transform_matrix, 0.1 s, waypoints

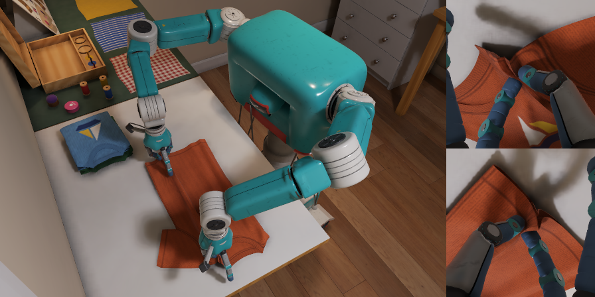R 490 -77 37, -1 -1 -100, -99 15 0, 1, tips 0 -4 125, 75 0 122, 0 10 125, -76 0 122. L 545 295 38, -1 0 -100, 99 -16 -1, 1, tips 0 6 125, 75 0 122, 0 -8 125, -76 0 121. Base. Camera 803 655 982, -40 -51 -76, -80 61 0
right matrix: -0.149 -0.989 -0.005 0.490 -0.989 0.149 -0.007 -0.077 0.007 0.004 -1.000 0.037; gripper: 0.001; thumb: 0.000 -0.004 0.125; index: 0.075 0.000 0.122; middle: 0.000 0.010 0.125; ring: -0.076 0.000 0.122
left matrix: 0.160 0.987 -0.010 0.545 0.987 -0.160 0.002 0.295 0.001 -0.010 -1.000 0.038; gripper: 0.001; thumb: 0.000 0.006 0.125; index: 0.075 0.000 0.122; middle: 0.000 -0.008 0.125; ring: -0.076 0.000 0.121
base: 0.000 0.000 0.000

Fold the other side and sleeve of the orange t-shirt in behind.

right matrix: -0.149 -0.988 -0.031 0.478 -0.989 0.149 -0.006 -0.077 0.011 0.030 -0.999 0.056; gripper: 0.000; thumb: 0.000 0.006 0.118; middle: 0.000 -0.007 0.116
left matrix: 0.160 0.987 -0.030 0.533 0.987 -0.160 0.006 0.297 0.001 -0.031 -1.000 0.056; gripper: 0.000; thumb: 0.000 -0.004 0.119; middle: 0.000 0.008 0.116; ring: -0.076 0.000 0.122
